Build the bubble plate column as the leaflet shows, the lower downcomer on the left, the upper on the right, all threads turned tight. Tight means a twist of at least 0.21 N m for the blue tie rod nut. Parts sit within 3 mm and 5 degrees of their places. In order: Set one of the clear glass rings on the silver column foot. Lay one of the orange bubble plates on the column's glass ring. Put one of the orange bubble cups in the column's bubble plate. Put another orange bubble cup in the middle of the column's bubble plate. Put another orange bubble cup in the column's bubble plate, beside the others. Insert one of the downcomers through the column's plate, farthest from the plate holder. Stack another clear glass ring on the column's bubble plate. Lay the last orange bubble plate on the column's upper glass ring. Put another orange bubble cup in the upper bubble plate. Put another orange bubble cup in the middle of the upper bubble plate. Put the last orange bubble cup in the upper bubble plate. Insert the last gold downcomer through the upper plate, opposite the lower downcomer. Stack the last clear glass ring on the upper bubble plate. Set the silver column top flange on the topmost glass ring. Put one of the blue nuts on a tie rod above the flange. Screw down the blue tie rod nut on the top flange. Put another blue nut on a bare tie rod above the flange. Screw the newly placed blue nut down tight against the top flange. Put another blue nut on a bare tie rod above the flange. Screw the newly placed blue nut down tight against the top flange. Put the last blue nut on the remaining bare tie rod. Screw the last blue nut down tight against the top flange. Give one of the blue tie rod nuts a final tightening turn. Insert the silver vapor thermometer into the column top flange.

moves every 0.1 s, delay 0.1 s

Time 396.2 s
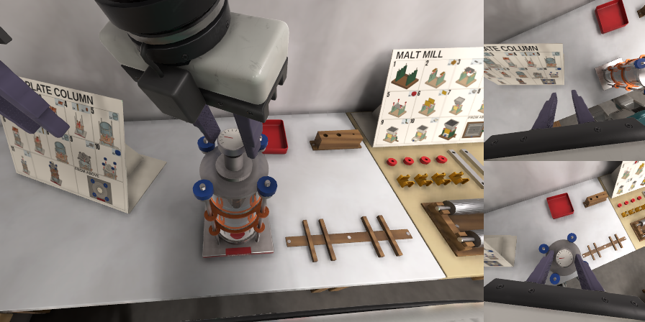C551 R497553307515594532589501455054e561477287 L425554315503599514598500481037e373503252 E496551

R500499500
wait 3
R500489500e501495494
R501477500
R503470501500498500500
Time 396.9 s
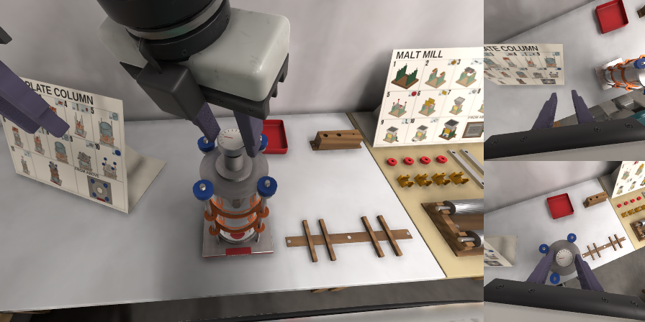C551 R497549307515594532589501455054e562475285 L425554315503599514598500481037e373503252 E496551

R508470502499496500500
R517479505498495501500
R526491507498493501500
R537503511497489501500
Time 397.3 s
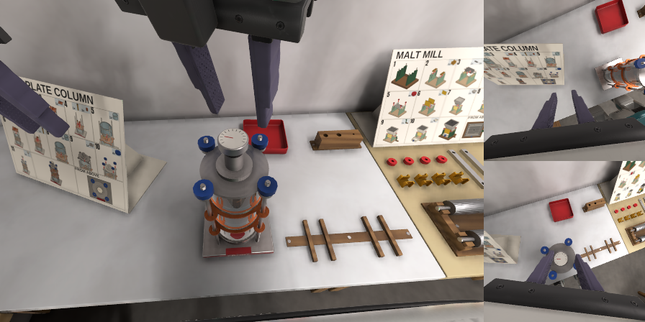C551 R503539308512594531592501461054e572475284 L425554315503599514598500481037e373503252 E496551

R545510513496485501500e555520503
R549513514495482500500e558526499
R550513513495480500500e556532497
R550513513495480499500e552535494
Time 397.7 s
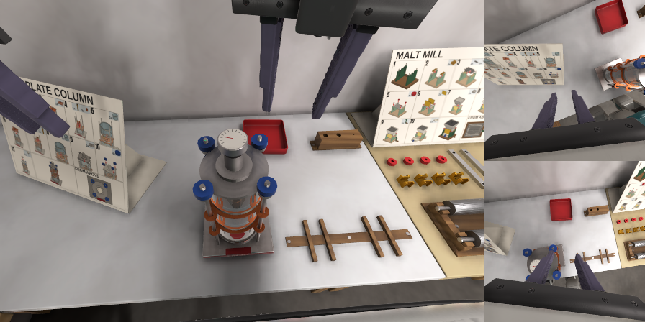C551 R522543314503596527599501485054e597487284 L425554315503599514598500481037e373503252 E496551

R550513513495480499500e546534489
R550513513494481499500e541533486
R551512513495482498500e534530484
R549512513496484498500
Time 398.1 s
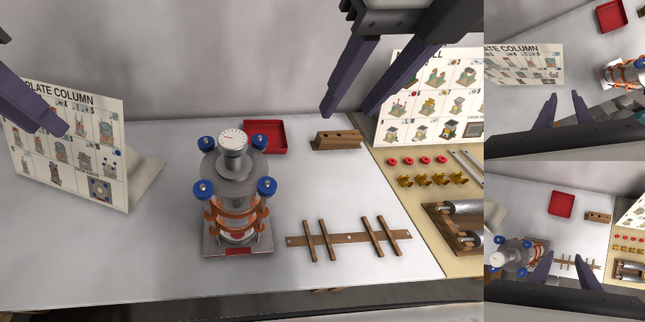C551 R545549319496598518599501515054e616503278 L425554315503599514598500481037e373503252 E496551

R544511512497487498500
R533508509498492498500
R522505506499496498500
R511502503500498499500
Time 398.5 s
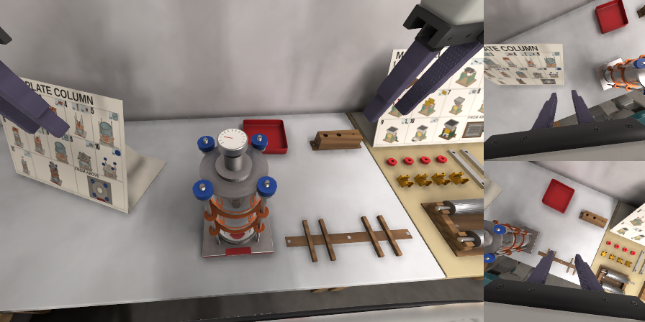C551 R562553324495599514595501531054e623510273 L425554315503599514598500481037e373503252 E496551

hold
hold
hold
hold
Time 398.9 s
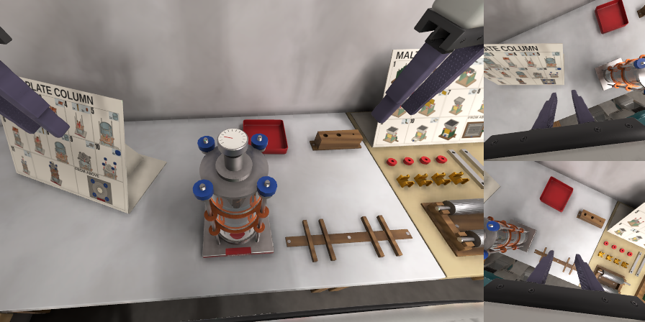C551 R564553324495599514595500532054e624511272 L425554315503599514598500481037e373503252 E496551

hold
hold
hold
hold
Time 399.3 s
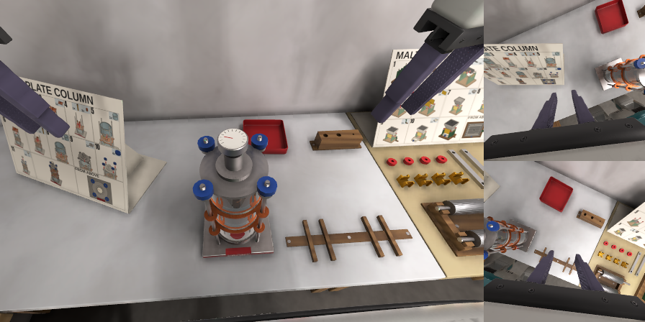C551 R564553324495599514595500532054e624511272 L425554315503599514598500481037e373503252 E496551

hold
hold
hold
hold
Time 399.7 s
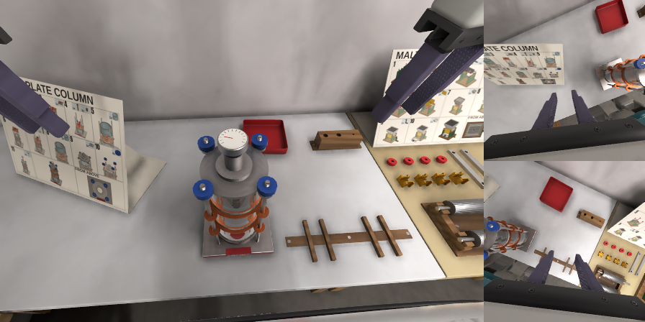C551 R564553324495599514595500532054e624511272 L425554315503599514598500481037e373503252 E496551

done
